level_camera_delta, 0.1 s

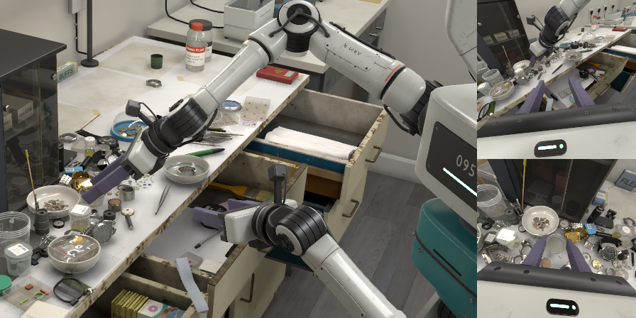R -226 819 1406, -70 71 8, 11 0 99, 51. L 23 743 1231, -49 38 78, 85 0 53, 61. Camera 850, 4 46 89, 100 -8 0

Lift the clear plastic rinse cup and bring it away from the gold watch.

R500500500500500500497 L500500500
